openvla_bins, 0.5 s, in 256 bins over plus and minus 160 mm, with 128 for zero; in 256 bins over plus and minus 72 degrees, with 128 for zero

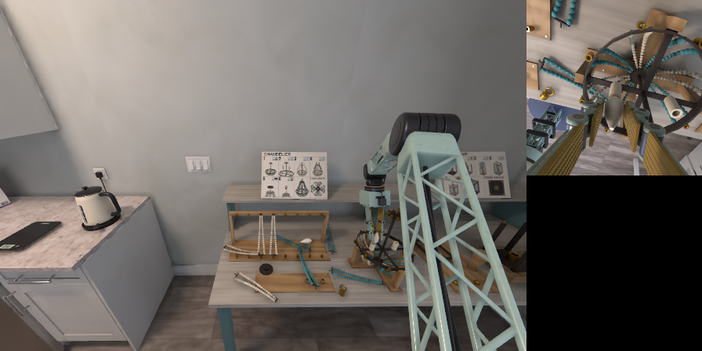R 593 317 930, 4 100 4, 99 -5 13, 36. Base. Camera 881, 0 -91 -42

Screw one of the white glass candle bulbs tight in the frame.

127 128 128 128 107 118 61 128 128 128
